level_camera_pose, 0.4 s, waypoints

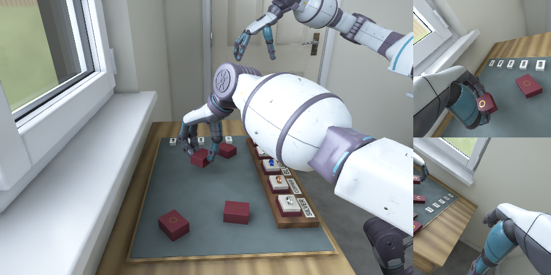R 200 188 1142, 0 100 0, -100 0 -5, 119, tips 21 -14 152, 30 130 154, 6 130 155. L -19 371 663, -1 100 1, 80 2 -59, 38, tips 21 -28 153, 33 -86 154, 9 -86 154. Base. Camera 452, -1 44 90, 100 1 0
R550547536500600500400500495119t500500500i500500500m500500500 L495593416499600501580502441038t500500500i500500500m500500500 B500500500

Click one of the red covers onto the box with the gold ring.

L532585429493600496599506486023t503468490i498516496m499516495
